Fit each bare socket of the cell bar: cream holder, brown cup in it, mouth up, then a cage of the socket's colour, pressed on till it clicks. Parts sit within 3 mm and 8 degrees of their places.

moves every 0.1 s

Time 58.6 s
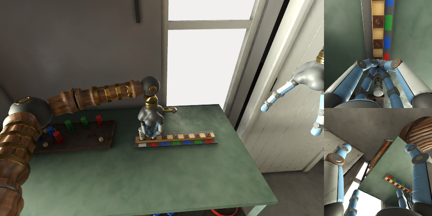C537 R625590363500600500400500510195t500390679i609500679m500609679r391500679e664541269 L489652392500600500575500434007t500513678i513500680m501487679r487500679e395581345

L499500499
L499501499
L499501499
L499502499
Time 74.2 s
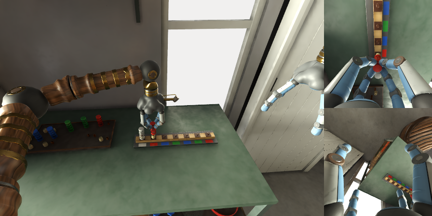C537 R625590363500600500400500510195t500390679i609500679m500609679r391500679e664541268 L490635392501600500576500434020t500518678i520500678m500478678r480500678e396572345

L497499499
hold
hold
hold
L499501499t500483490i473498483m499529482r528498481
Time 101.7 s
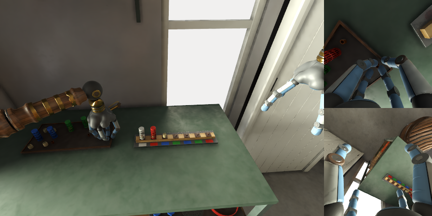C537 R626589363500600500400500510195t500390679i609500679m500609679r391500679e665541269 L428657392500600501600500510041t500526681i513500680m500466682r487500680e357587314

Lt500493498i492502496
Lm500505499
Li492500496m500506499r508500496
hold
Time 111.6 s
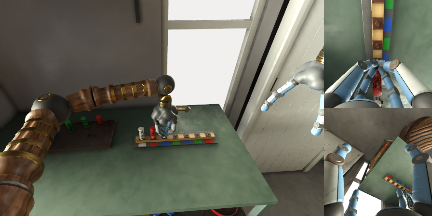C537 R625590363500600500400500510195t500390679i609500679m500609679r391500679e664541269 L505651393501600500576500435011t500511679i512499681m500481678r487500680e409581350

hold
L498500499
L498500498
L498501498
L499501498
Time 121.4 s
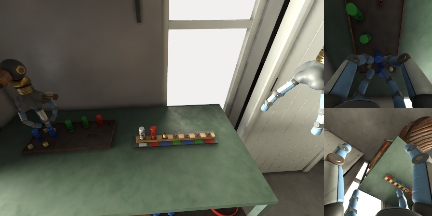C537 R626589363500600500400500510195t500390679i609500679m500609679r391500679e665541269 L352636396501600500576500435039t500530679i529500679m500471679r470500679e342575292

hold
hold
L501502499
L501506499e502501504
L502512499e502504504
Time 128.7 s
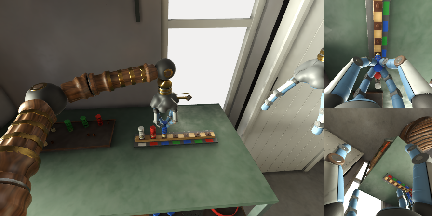C537 R625588363500600500400500510195t500390679i609500679m500609679r391500679e664541268 L505634393501600500576500435020t500520677i519500678m500480678r480500677e409571350

hold
hold
L497499499
hold
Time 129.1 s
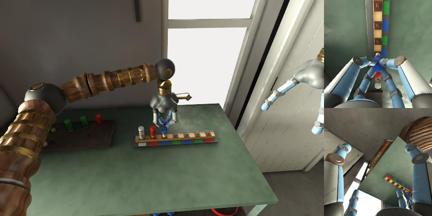C537 R625589363500600500400500510195t500390679i609500679m500609679r391500679e664541268 L504634393501600500576500435020t500520678i519500678m501480678r480500677e408571350

Lt499483490i473501483m500526484
L499500499
hold
hold
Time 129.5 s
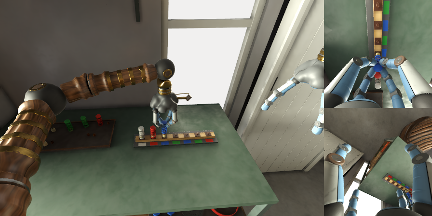C537 R625588363500600500400500510195t500390679i609500679m500609679r391500679e664541268 L504634393501600500576500435020t500520677i519500678m500480678r480500677e408572350

L500501499t499482490i472501482m501527483r527499483
L501503500
L500504500
L499504499
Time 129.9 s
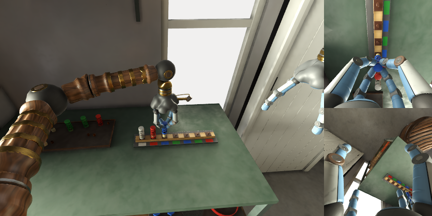C537 R625589363500600500400500510195t500390679i609500679m500609679r391500679e664541268 L505636393501600500576500435020t500520678i519500678m500480677r480500677e409572350

L499504499
L499504499
L499505499
L499505499
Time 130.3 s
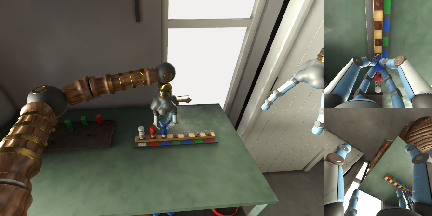C537 R625588363500600500400500510195t500390679i609500679m500609679r391500679e664541268 L505638393501600500576500435020t500520678i519500678m500480677r480500677e409574350

L499504499
L499504499
L499504499
L499504499
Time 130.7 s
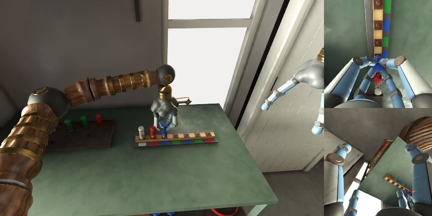C537 R625588363500600500400500510195t500390679i609500679m500609679r391500679e664541268 L505640393501600500576500435020t500520678i519500678m500480677r480500677e409575350

L498504499
L498504499
L498504499
L499503499
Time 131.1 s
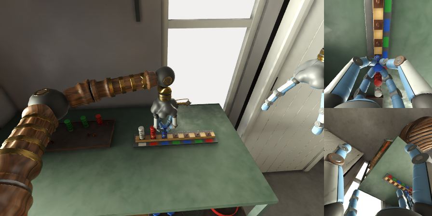C537 R625588363500600500400500510195t500390679i609500679m500609679r391500679e664541268 L505642393501600500576500435020t500520678i519500678m500480677r480500677e408576350

L499503499
L499505499
L499506499
L499507499
L499509499
L499510499
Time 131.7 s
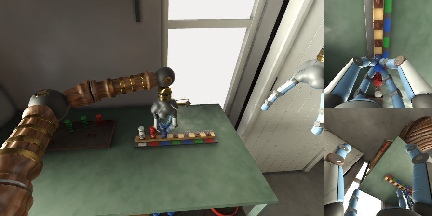C537 R625589363500600500400500510195t500390679i609500679m500609679r391500679e664541269 L505642394501600501576500435020t500519678i519500678m500480677r480500677e409577351

L498511499t500482489i472500482m500527483r527500483
L498512499
L498513499e503503501
L499500500500500500500e503500501
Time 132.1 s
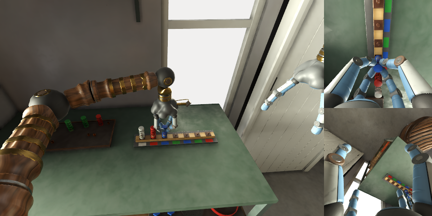C537 R625588364500600500400500510195t500390679i609500679m500609679r391500679e664541270 L505642394501600501576500435019t500519677i519500677m500480677r480500677e409577351

L499499499e501503500
L499500499500500500500
L499500499
hold
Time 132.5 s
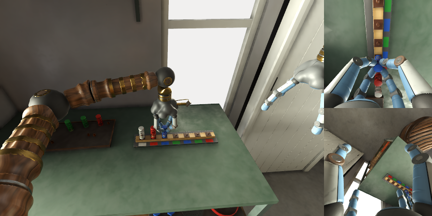C537 R625589363500600500400500510195t500390679i609500679m500609679r391500679e664541269 L505642393501600500576500434020t500520678i519499678m499480677r479500677e409577350

hold
L499498499
L499497499
hold
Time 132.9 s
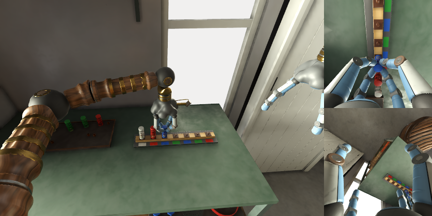C537 R625589363500600500400500510195t500390679i609500679m500609679r391500679e664541268 L505642393501600500576500435020t500520678i519499678m499480677r479500677e409577350

L499497499500500500500
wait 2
Lt500490495i485500492m501515492r515500492
L499498499t500501500i499500500m500501500r501500500
L499499499i501500500m500499500r499500500
L499500499t500501499i501500499m500499499r499500499
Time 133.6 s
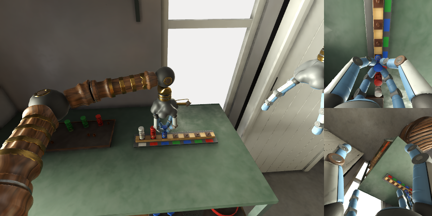C537 R625589363500600500400500510195t500390679i609500679m500609679r391500679e664541268 L505642393501600500576500435024t500522678i521499679m499478678r478501678e409577350

L499501499t500501499i502500499m500499499r499500499
L499501499t500502499i502500499m500498499r498500499
L499501499t500503500i503500500m500497500r497500500
L499501499t500502500i502500500m500498500
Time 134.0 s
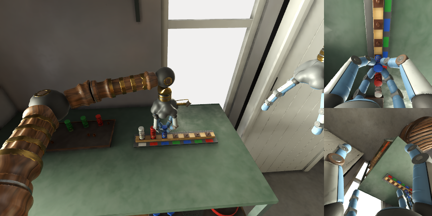C537 R625589363500600500400500510195t500390679i609500679m500609679r391500679e664541268 L505643393501600500576500435028t500524677i523499677m499476677r476501677e409577350

Lt500501501i503500501r499500501
Lt500501501i503500501m500499501r499500501
Lt500502501m501498501
hold
Lr499499500
L499495499i501501500
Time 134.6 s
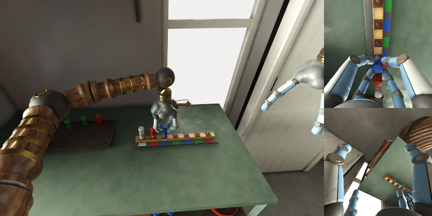C537 R625589363500600500400500510195t500390679i609500679m500609679r391500679e664541268 L505643393501600500576500435033t500527679i526499678m500474678r473500678e409577350

L498489499
L495481499
L489476500
L476475501
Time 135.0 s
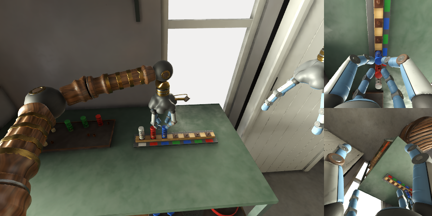C537 R625589363500600500400500510195t500390679i609500679m500609679r391500679e664541268 L501634393501600501576500434033t500527679i527500678m500474678r473500678e407574350

L463479502e474488491
R498499499 L453486503e467492487
L447492503e464498484
L445497503e464502482
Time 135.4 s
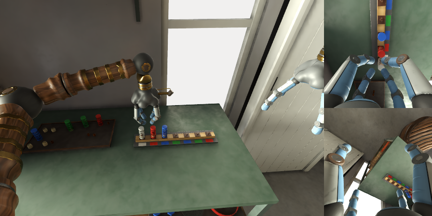C537 R625588363500600500400500510195t500390679i609500679m500609679r391500679e664541269 L481629395501600501576500435033t500527679i527500678m500474678r473500678e392571344

L445501504e465502481
L445502503
L445502503500501501500
L445503504e470503478
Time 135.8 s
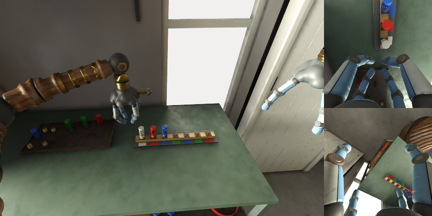C537 R626588363500600500400500510195t500390679i609500679m500609679r391500679e664541269 L457630397501600501575500434033t500527679i527500678m500474678r473500678e376572334

L445503504e472501478
L445502503e475503478
L445502503e477503479
L446502504500500500500e479502479
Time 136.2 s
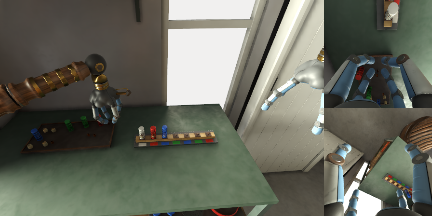C537 R626588363500600500400500510195t500390679i609500679m500609679r391500679e665540269 L433631399501600500575500434033t500527679i527500678m500474678r473500678e364572323

L446504503e481504480
L446501504e483500481
L445503503500501501500e484501481
L445502503e487501484
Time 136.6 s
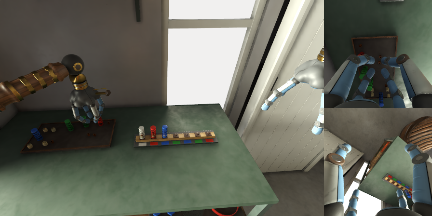C537 R626588363500600500400500510195t500390679i609500679m500609679r391500679e665541269 L409633401501600500574499433033t500527679i527500678m500474678r473500678e355574313

L446503503e488502484
L446502503e490502486
L446502503e491499487
L446502503e493498490
